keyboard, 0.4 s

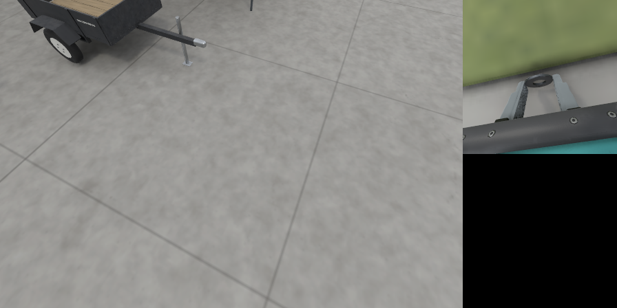R 139 1745 -3063, -20 89 -41, -90 0 44, 42. Base. Camera 1798, 0 88 48, 100 0 0

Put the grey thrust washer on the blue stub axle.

> r6 l1 x10
